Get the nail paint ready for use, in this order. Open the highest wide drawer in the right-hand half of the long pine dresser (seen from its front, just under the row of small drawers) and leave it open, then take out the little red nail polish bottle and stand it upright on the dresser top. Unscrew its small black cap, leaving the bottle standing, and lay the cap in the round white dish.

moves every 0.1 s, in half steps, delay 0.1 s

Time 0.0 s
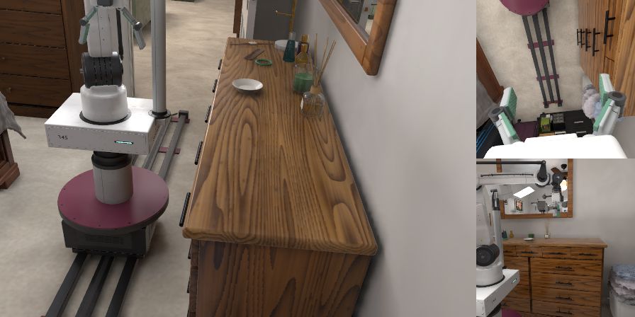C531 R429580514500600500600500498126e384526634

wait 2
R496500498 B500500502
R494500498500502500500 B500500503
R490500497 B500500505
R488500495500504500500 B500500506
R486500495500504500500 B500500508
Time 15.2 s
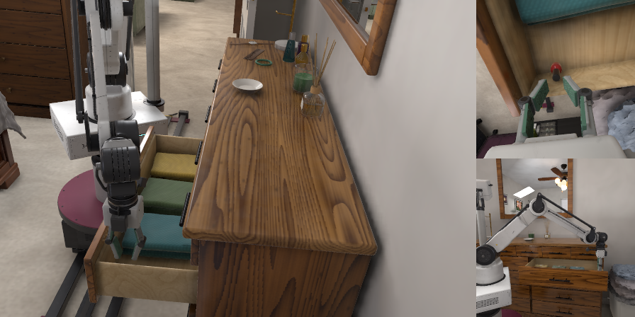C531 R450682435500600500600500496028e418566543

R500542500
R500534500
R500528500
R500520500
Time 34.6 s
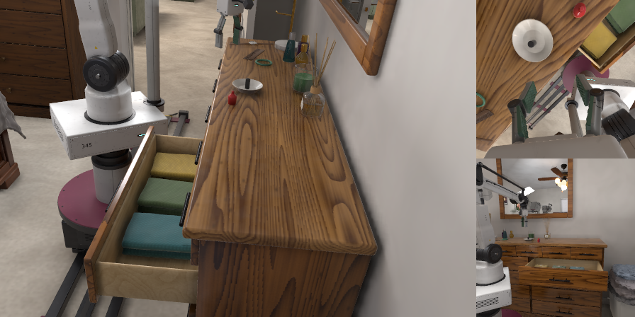C531 R501598605500600500430500428070e376527627

hold
hold
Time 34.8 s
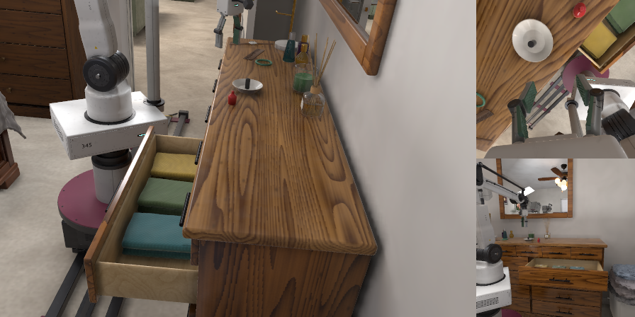C531 R501598605500600500430500428070e376527627

hold
hold
hold
hold
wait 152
done
